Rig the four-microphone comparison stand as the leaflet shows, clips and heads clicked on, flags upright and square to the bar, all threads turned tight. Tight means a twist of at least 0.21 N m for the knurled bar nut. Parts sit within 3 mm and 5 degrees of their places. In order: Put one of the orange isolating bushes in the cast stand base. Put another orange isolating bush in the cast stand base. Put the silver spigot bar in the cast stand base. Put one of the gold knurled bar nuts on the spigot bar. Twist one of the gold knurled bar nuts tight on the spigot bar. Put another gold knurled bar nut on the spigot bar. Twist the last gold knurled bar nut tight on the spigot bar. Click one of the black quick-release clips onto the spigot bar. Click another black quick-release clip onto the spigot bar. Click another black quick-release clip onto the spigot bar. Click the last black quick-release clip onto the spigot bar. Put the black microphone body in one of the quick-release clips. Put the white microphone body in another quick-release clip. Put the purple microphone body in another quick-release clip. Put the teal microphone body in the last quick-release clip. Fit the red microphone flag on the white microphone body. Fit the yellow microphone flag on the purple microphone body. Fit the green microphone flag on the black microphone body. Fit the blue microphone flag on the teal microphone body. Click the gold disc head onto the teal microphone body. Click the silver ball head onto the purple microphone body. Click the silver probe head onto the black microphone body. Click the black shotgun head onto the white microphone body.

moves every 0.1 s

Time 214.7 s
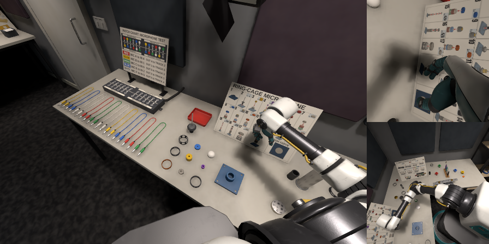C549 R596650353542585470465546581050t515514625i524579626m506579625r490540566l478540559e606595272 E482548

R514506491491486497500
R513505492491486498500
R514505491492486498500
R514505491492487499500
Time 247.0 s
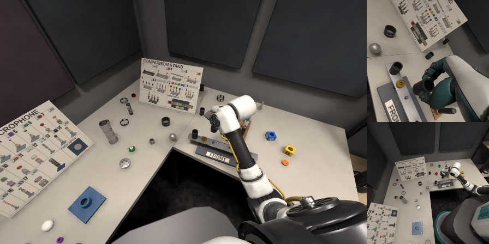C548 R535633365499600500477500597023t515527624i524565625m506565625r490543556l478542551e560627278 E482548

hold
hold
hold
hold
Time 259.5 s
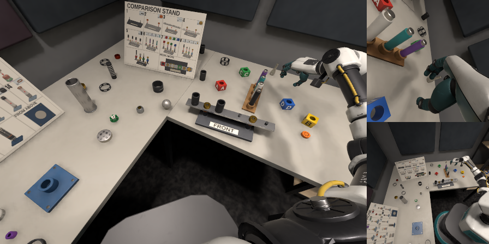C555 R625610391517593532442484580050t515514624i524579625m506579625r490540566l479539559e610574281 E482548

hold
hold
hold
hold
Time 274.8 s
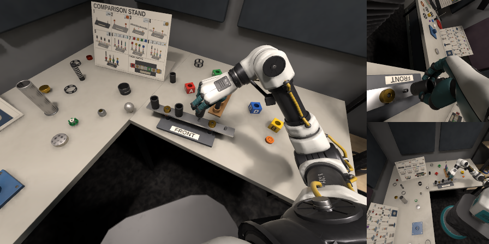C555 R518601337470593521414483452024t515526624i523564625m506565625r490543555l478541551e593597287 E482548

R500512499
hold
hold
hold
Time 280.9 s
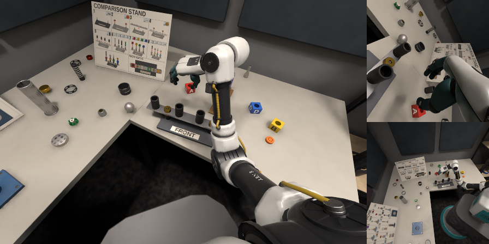C555 R503597365495594533407484532050t515514624i524579625m507579625r490540566l479539559e536614295 E482548

R490506526497521499500
R490507526496520499500
R491508526496520499500
R492508527495520500500
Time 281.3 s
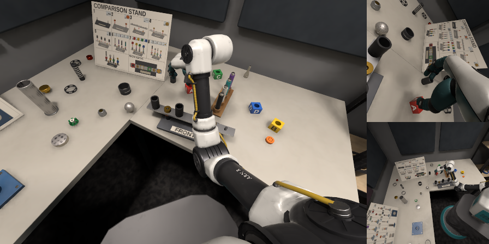C555 R500600375504596527419487557050t515514624i524579625m507579625r490540566l479539559e522611296 E482548

R492509527495520501500
R493509528495520501500
R492509527496520501500
R492509527496521502500
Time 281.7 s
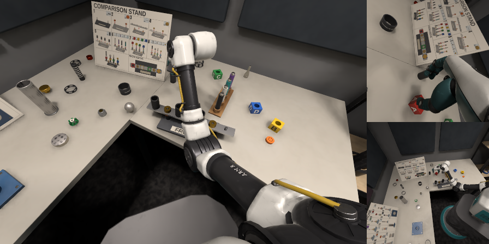C555 R497604386508598518437491577050t515514624i524579625m507579625r490540566l479539559e516606298 E482548

R492509527496521502500
R493509528496520503500
R494509528496520503500
R494509527496520504500
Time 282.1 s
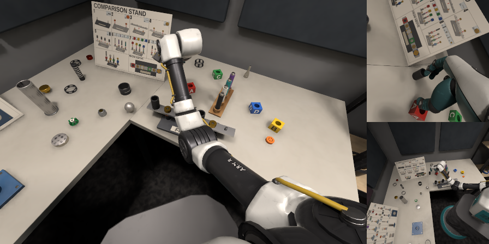C555 R495608396508599510460494591050t515514624i524579625m507579625r490540566l479539559e512599302 E482548

R493509527496520504500
R493509527497520504500
R493509527497520504500
R494508526498519504500
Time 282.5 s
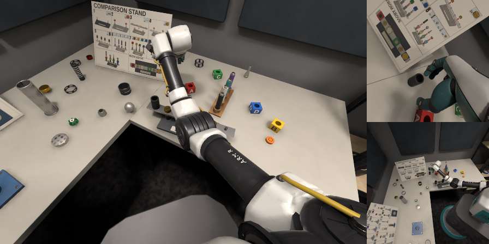C555 R492612407504600502485498599050t515514624i524579625m507579625r490540566l479539559e510590308 E482548

R495508524498518505500
R497506517499514504500
R499503508
hold
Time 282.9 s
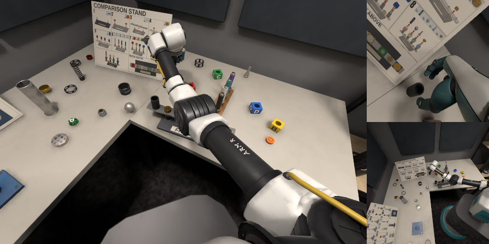C555 R490614414499600500504500600050t515514624i524579625m507579625r490540566l479539559e509579313 E482548

R500498499
hold
hold
R500506498
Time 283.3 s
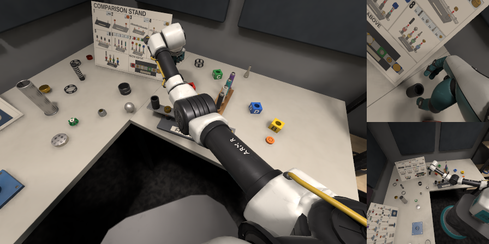C555 R490614414500600500504500600050t515514624i524579625m507579625r490540566l479539559e509579313 E482548

R500514497500500499500
R500520497
R499519498
R499517498
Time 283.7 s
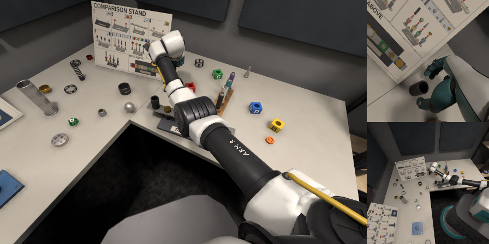C555 R490621414500600500504500600050t515514624i524579625m507579625r490540566l479539559e509581312 E482548

R500515498
R500509498
hold
hold
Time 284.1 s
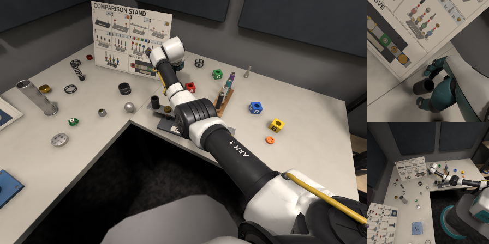C555 R490626414500600500504500600050t515514624i524579625m507579625r490540566l479539559e509582312 E482548

hold
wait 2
Rt500505500i500495500m500495500
hold
Rt500505500i500495500m500495500
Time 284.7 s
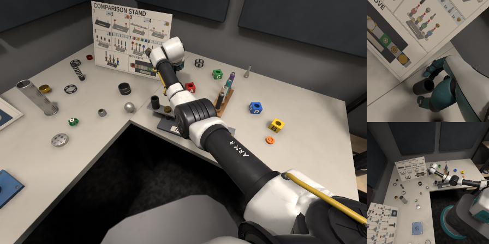C555 R490626414500600500504500600042t515518624i524575626m507575625r490540566l479539559e509582312 E482548

Rt500504500i500495500m500495500
Rt500504500i500495500m500495500
Rt500504500i500495500m500495500
Rt500504500i500495500m500495500
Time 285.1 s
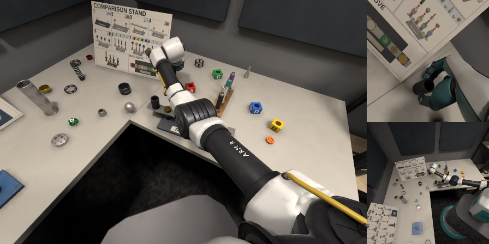C555 R490626414500600500504500600032t515522624i524569626m507569625r490540566l479539559e509582312 E482548

Rt500504500i500495500m500495500
Rt500504500i500494500m500495500
Rt500499500i500494500m500495500
Rt501514497i499494498m499494498r500500499l500500499
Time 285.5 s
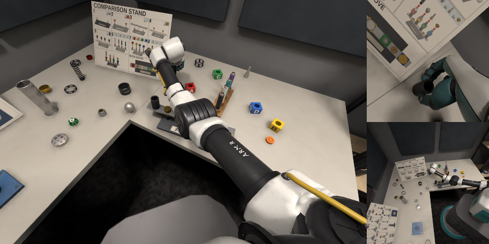C555 R490626414500600500504500600027t515522625i524564626m507565626r490540566l479539559e509582312 E482548

Rt502528491i498488496m499489495r500500497l501501498
Rt504540483i497484493m499485492l501501497
Rt504537484r500500497
R500497499t504537485i497480493m499482492r500500497l501500498
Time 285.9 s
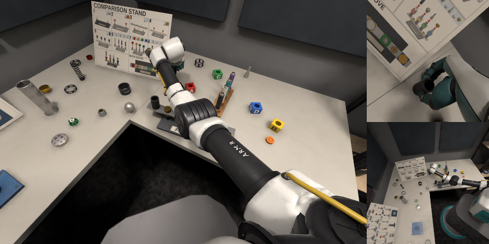C555 R490626414500600500504500600023t516527624i523566625m506565625r490540563l479540556e509582312 E482548

R500494499r500500497l500500498
R500488499t503535485r500500497l500500498
R499481498
R499471498501500500500t503536485i497479492r500501497l500501498
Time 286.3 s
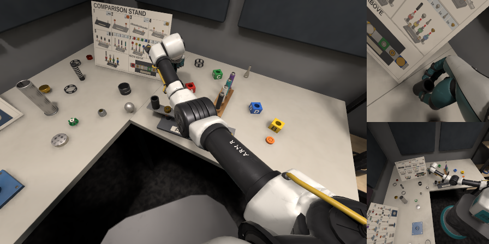C555 R490622414500600500504500600023t515527624i524565626m504564625r490540560l479540554e509582312 E482548

R499461497504500501500
R500451497507500502500
R500444496510500503500r500501498l500501498
R502440495512500504500
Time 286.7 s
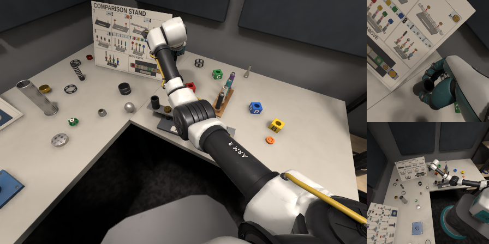C555 R490603414497599510504490599023t515527624i523565626m504564625r490541557l478541552e508583311 E482548

R505439493513500504500
R513443487512500503500r499501499
R523449481511499501500
R533460474509499500500
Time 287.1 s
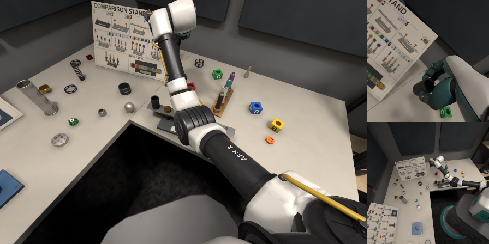C555 R496583409494596526504474597023t515527624i523565626m504564625r490542556l478542551e509587309 E482548

R541472468506499499500
R546484465503499498500
R549492464501499497500
R548497464500499497500t502536485r500501500
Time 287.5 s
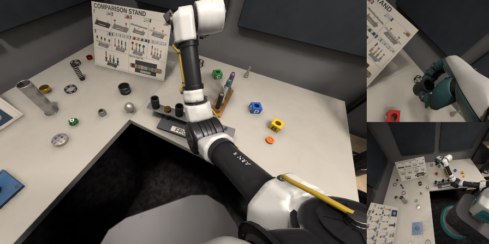C555 R513577397495595531502470595023t515527624i523565626m504564625r490542556l478542551e517596307 E482548

R549499463499499497500
R549499464499499496500
R550499464499499496500
R549499464499499497500
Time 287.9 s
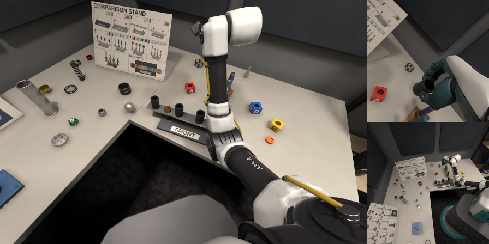C555 R532577383499595530500470595023t514527624i523565626m504564625r490543556l478542551e533604305 E482548

R549499463499499497500
R546502466498499497500
R540507470496499498500
R534511475493499499500
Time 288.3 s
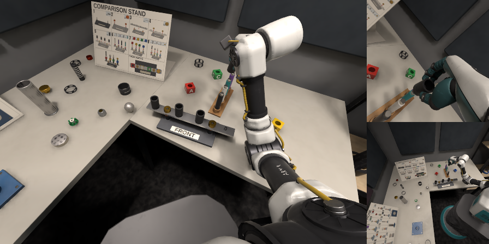C555 R549579371502596528498472596023t514527624i523565626m504564625r490543556l478542551e563607298 E482548

R527518480488499500500
R521526486483499500500
R512530492481500501500
R505528498483500501500
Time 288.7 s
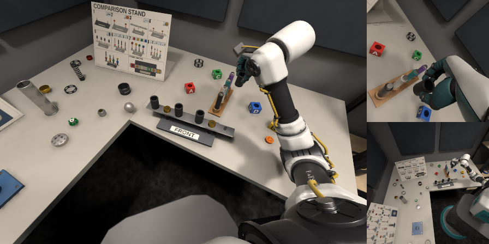C555 R556590366501600507497493600023t514527624i523565626m504564625r490543556l478542551e586601291 E482548

R500518501489500501500
hold
R499500499499500500500
hold
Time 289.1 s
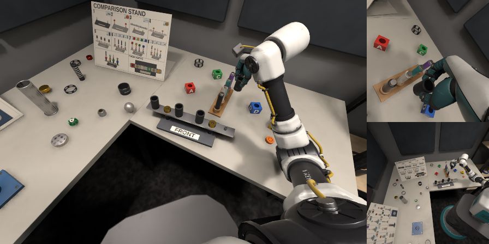C555 R556594366501600500497500600023t514527624i523565626m504564625r490543556l478542551e584602292 E482548

hold
R499498499 B498500501
B490501505
B477503513
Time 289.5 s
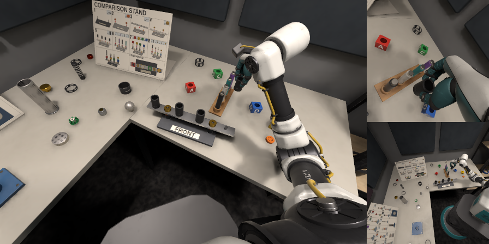C555 R556594365501600499497501600023t514527624i523565626m504564625r490543556l478542551e584601291 E482548

B461504521
B449505528
B441505532
B438505534
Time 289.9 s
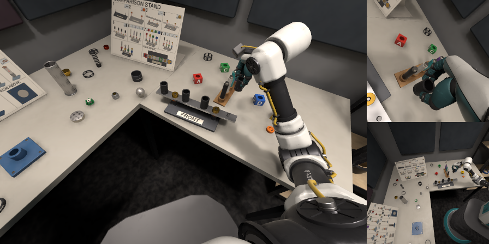C555 R557593365501600500497500600023t514527624i523565626m504564625r490543556l478542551e586601293 E482548

B438505534
B443505531
B451504526
B464503519
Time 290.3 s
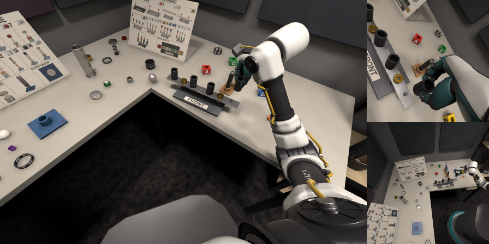C554 R556593367501600500497500600023t514527624i523565626m504564625r490543556l478542551e584602294 E482548

B479502512
hold
hold
hold
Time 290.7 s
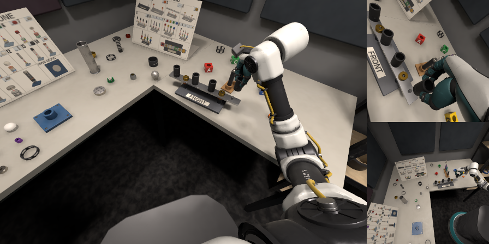C555 R556594366500600500497500600023t514527624i523565626m504564625r490543556l478542551e583602292 E482548

hold
hold
R499506496i497478491m501482491
R499517498
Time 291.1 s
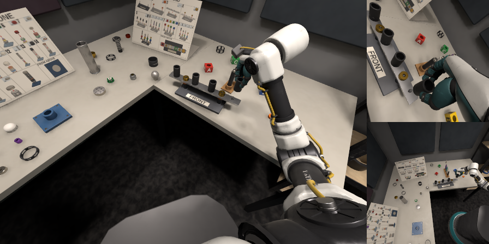C555 R556595366501600500497500600023t514527624i523565625m505564625r490543556l478542551e584602291 E482548

R499523500
R499520500
R499511499
hold
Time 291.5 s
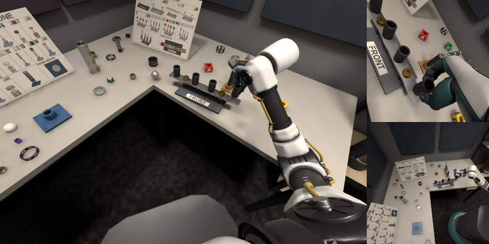C555 R556602366501600500497500600023t514526624i522564625m506565625r490543556l478542551e585605286 E482548

R499498499501500500500
R499498499
hold
hold
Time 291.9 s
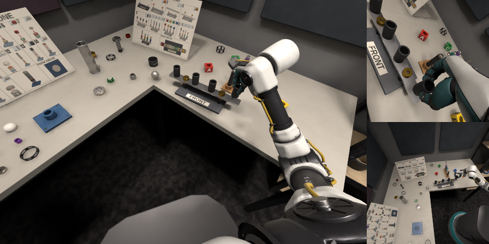C555 R556602366500600501497500600023t514526624i522564625m506565625r490543556l478542551e586605286 E482548

R499502501501500501500
R498505502
R499506501
R498504500
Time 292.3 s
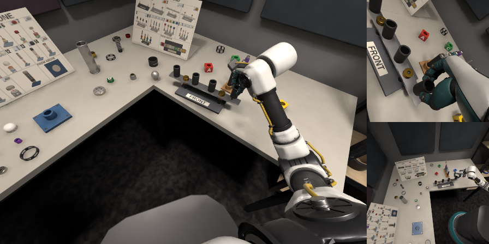C555 R556605367500600501497499600023t514526624i522564625m506565625r490543556l478542551e586606285 E482548

R499504499
R499505499
R499506499
R499506499
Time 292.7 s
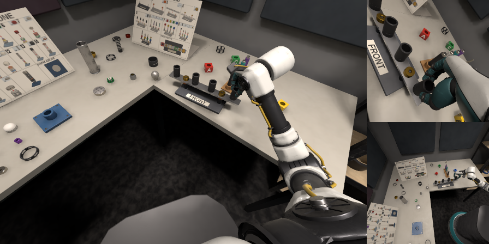C555 R556607367500600501497499600023t514526624i522564625m506565625r490543556l478542551e586607284 E482548

R499506499
R499506499
R499507499
R499507499
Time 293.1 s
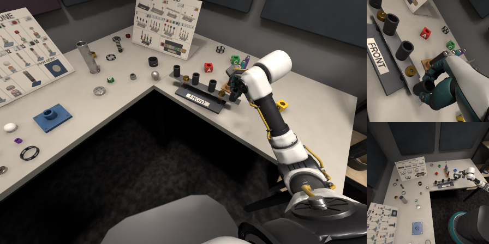C555 R556609367500600502497498600023t514526624i522564625m506564625r490543556l478542551e586608283 E482548

R499510499
R499512499
R499512499i498480492m500483492
R500511499t506537484i499481493
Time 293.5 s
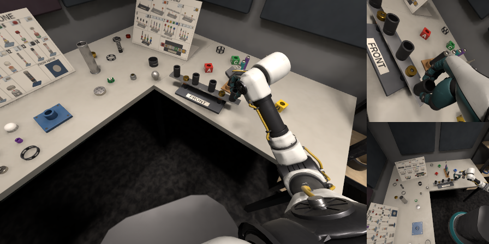C554 R556610368500600503497497600023t513526624i523564625m506564624r490543556l478542551e586608283 E482548

hold
hold
hold
R498507499
R498504499
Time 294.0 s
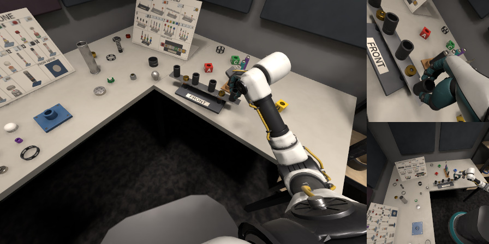C554 R556610368500600503497497600023t514526624i525563625m506564624r490543556l478542551e586608283 E482548

R498501499
R498499499
R498496498
R498494498
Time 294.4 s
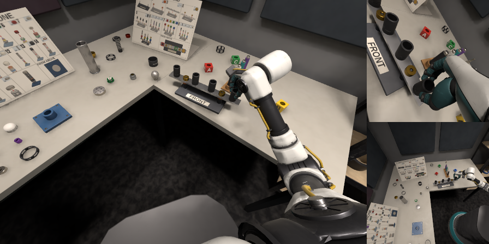C555 R556609367500600501497499600023t515526624i526564625m507564624r490543556l478542551e585608282 E482548

hold
R498494498
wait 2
Rt502520494i497491497m499491496
Rt500499500i500499500m500499500
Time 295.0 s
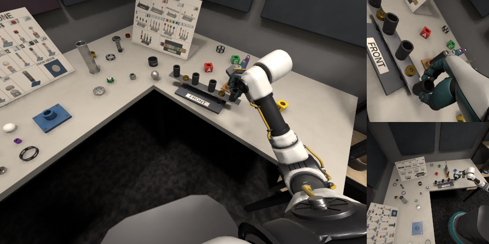C555 R556609366500600501497499600024t515526624i525564625m506565625r490543556l478542551e586608282 E482548

Rt500498500i500502500m500502500
Rt500496500i501503500m501504500
Rt500491500i500510500m500510500r500499502l500499501
Rt501488500i499515500m500515500r500499504l501497503
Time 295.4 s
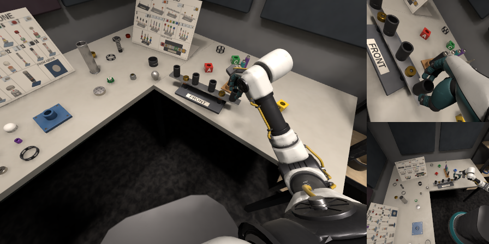C555 R556608367500600501497499600038t514519624i526571626m507573625r490542557l478541552e586607283 E482548

Rt501492500i498511500m500511500l501498505
Rm500504500r500499506l501499503
Rl500500502
Rr500499505l500500502
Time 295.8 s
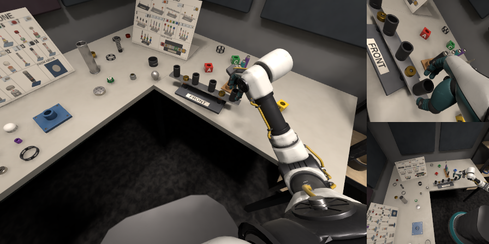C555 R556608367500600501497499600051t515513624i524580626m507580625r490541563l478539556e586607283 E482548

Rt500501500r500499503
Rr500500502l501500502
Rr500500501l501500502
hold
R499493499l500500502
R500483500
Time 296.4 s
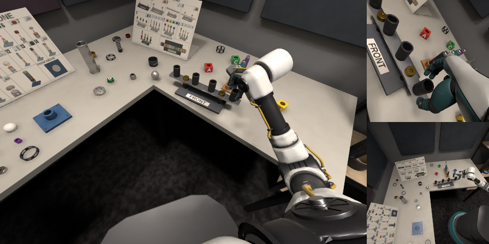C555 R556608367500600501497499600051t515514624i524580626m507580625r490540566l479539559e586607283 E482548

R495476505500499500500
R486474513500498500500
R473480523500496500500
R463485532500494500500
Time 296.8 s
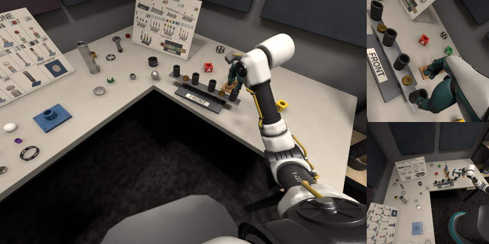C555 R552600371499600501495499600051t515514624i524580626m507580625r490540566l479539560e573608293 E482548

R455490538499492500500
R453491540500491499500
R453491540500491499500
R454491540501492499500
